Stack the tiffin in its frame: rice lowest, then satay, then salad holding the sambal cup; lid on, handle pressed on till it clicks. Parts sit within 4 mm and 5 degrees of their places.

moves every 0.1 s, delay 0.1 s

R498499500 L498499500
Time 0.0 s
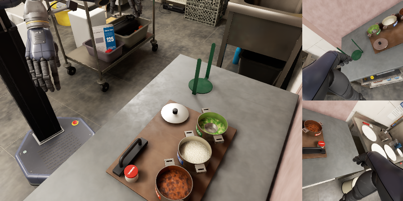C544 R426605386500600500524500403096t515488623i521606624m504606625r487607622l472604602e356548366 L470598481501600497406502535096t515512623i521394624m504394625r487393622l472396602e433601547

Lt500501499i500498499
Lt500508497i500491496m500495498r500498499
Lt499515492i500484491m500490494r500492495l499495497
Lt501520487i500478485m500481487r500485490l499489492
Lt501517487m500481486r500483488l498482484
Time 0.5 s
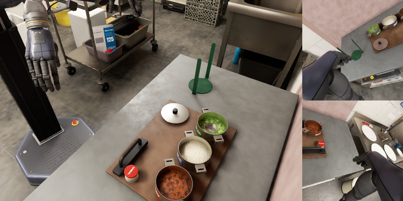C544 R426605386500600500524500403096t515488623i521606624m504606625r487607622l472604602e356548366 L470598481501600497406502535096t515516621i521391623m504391624r487392621l472396602e433601547

Lt499510491i500490490m500487490l499487487
Lt499506494i500495494m500493494r500492494
Lr500494495l499496495
Lm500499499l499497496
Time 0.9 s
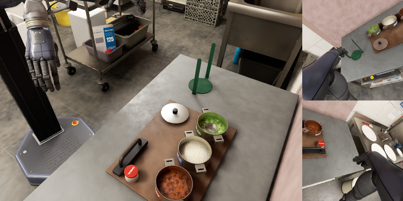C544 R426605386500600500524500403096t515488623i521606624m504606625r487607622l472604602e356548366 L470598481501600497406502535096t515536608i521372609m504371610r487374609l470379589e433601547

B503499499
Ll499497496 B511497498
B522493496
B533490494
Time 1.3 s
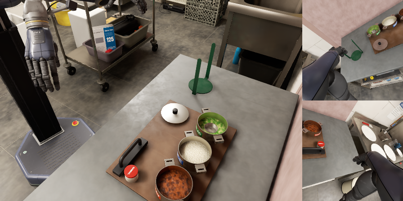C544 R426605385500600500523500403096t515488623i521606624m504606625r487607622l472604602e357548365 L470598480501600496406502535096t515536607i521370607m504369608r487369605l470378588e435601545

B542488493
R501502496 B548486492
B551484491
B552484490
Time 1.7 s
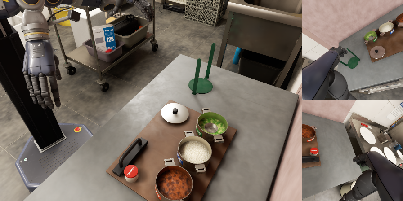C544 R433605366500600500521500402096t515488623i521606624m504606625r487607622l472604602e362548348 L479598460501600497407502537096t515536607i521370607m504370608r487369605l470377586e444601527

B552485490
B548486491
B542487493
B534490494
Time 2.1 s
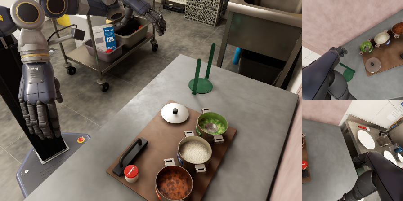C544 R440605342500600500519500402096t515488623i521606624m504606625r487607622l472604602e369548326 L489598435501600497408502539096t515536607i521370607m504370608r487369605l470377586e456601503

B525493495
B514496497
hold
hold
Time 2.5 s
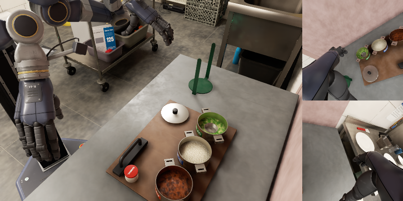C544 R443606329500600500517500401096t515488623i521606624m504606625r487607622l472604602e372548315 L493598422501600497409502541096t515536607i521370607m504370608r487369605l470377586e461602490

hold
hold
hold
hold
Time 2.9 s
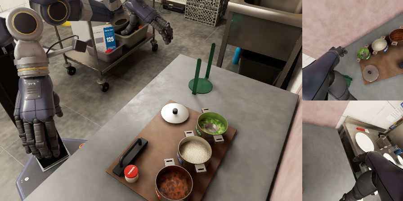C544 R443605331500600500517500402096t515488623i521606624m504606625r487607622l472604602e372548315 L493598423501600496409502541096t515536607i521370607m504370608r487369605l470377586e461601490

hold
hold
hold
hold
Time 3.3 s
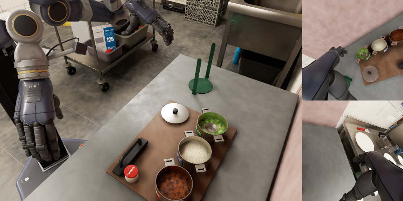C544 R443605330500600500517500401096t515488623i521606624m504606625r487607622l472604602e372548315 L493598422501600497409502541096t515536607i521370607m504370608r487369605l470377586e461601490

L504507492500498500500t500495505i500505505m500505505r500505504l501504504
L509516483500496500500
L514524476501494500500i500505504m500506504r500505504
L518529472501492500500t500497502i500505503m500505503r500504504l500499499
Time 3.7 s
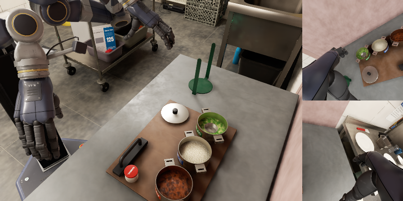C544 R443605330500600500517500401096t515488623i521606624m504606625r487607622l472604602e372548315 L495601419500600497408502538096t515533610i521374610m504373612r487373607l471382591e463603488

L520532469500492500500t500497502m500503502r500503503e512509480
L520533468500492499500t500498500i500502501m500501500e511509479
L520533468500492499500t500489505i500506503m500503501e511510476
L520533468500492499500t500499501i500499499m500500501e511509475
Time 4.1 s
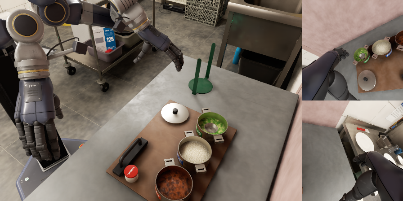C544 R443605330500600500517500401096t515488623i521606624m504606625r487607622l472604602e372548315 L505615406500600498404501527096t515530613i521378613m504377614r487377611l472382592e468607479

L520533468500491499500t500493505i500503502m500503502
L520532468500491500500t500485507i500507503m500505502
L520532468500491500500t501478508i500512505m500508502
L520533468500492499500t500508495i500496498m500497499e509505469
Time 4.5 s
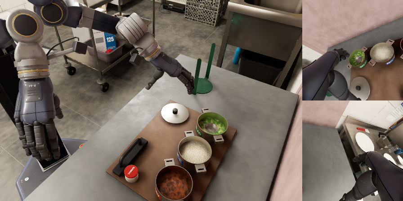C544 R443605330500600500517500401096t515488623i521606624m504606625r487607622l472604602e372548315 L513628394500600498401500516096t515523617i521380614m504379616r487377611l471382592e473610467

L520533468500492499500i500491497e509503468
L520533468500491499500e508503465
L521533468500491500500
L521532468500492500500
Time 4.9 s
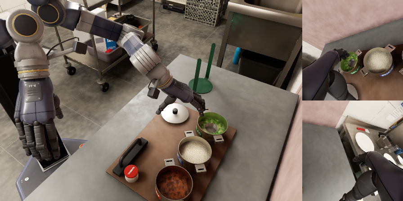C544 R443605330500600500517500401096t515488623i521606624m504606625r487607622l472604602e372548315 L522643380500600499400500504096t514525615i521379614m504379615r487377611l471382592e477612453

L520531468500492499500
L518529470500492499500
L514523477499493499500
L510515485499495499500
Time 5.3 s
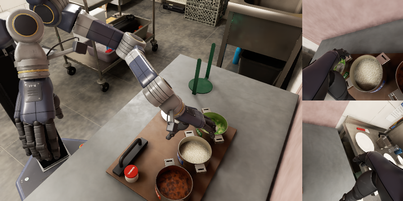C544 R443605330500600500517500401096t515488623i521606624m504606625r487607622l472604602e372548315 L533659364499600501400499490096t514528614i521378614m504378615r487377611l471382592e478613436

L505506493
hold
L499499501
hold
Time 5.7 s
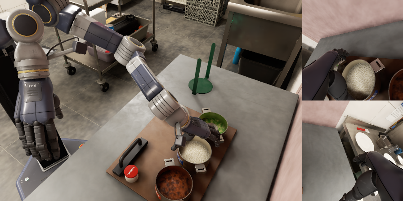C544 R443605330500600500517500401096t515488623i521606624m504606625r487607622l472604602e372548315 L536664360500600500401500486096t514528614i521378614m504378615r487377611l471382592e478612430

hold
hold
L498498500
Le502496499
hold
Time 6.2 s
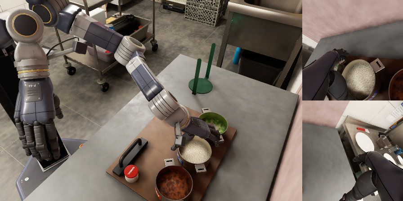C544 R443605330500600500517500401096t515488623i521606624m504606625r487607622l472604602e372548315 L536664360500600500401500486096t514528614i521378614m504378615r487377611l471382592e478612430

hold
hold
L499507500t501495503i500506504m500505503r500505504l500505505
L500515500
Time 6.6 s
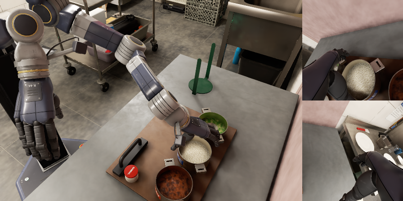C544 R443605330500600500517500401096t515488623i521606624m504606625r487607622l472604602e372548315 L536663360500600500401500486096t514528614i521378614m504378615r487377611l471382592e478612430

L499518500t501496503i500506504m500505504r500506504l500505505
L499515501i500506503m500504503r500506504l500505504
L499508500i500505503m500504503r500506504
Lt500498501i500505503m500505503r500506503l500504503
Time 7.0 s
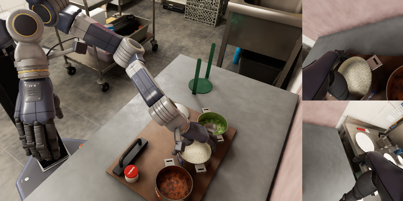C544 R443605330500600500517500401096t515488623i521606624m504606625r487607622l472604602e372548315 L536670360500600500401500486096t515523617i521384618m504383619r487383616l472388597e477614429

L498499500t500496502i500499499m500505503r500506503l500508505
Lt500496502m500505503r500506503
Lt500496502i500498499m500505503
Lt500495503m500500499r500505501
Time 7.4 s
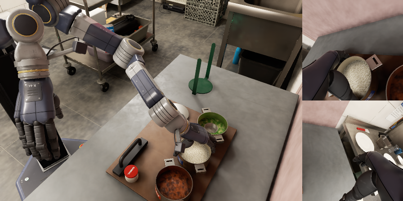C544 R443605330500600500517500401096t515488623i521606624m504606625r487607622l472604602e372548315 L536671360500600500401500486096t515520619i521387620m504388622r488390620l472396602e476614429

Lt500497502i500498499m500499499r500505500
Lt500492502i500503501m500504501r500501500l500497498
Lt500483504i500508503m500509503r500499500
Lt500476504i500512504m500510502r500500501
Lm500511502r501505501
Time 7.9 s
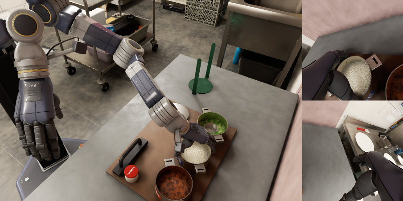C544 R443605330500600500517500401096t515488623i521606624m504606625r487607622l472604602e372548315 L536671360500600500401500486096t515514621i521387620m504388623r487392621l472396602e476614429

L499497501i500510503m500513502r501507502l500500501
L499485501
L500470501t498481503
L500455504500501500500t497481503i499511504m501513502e510483505
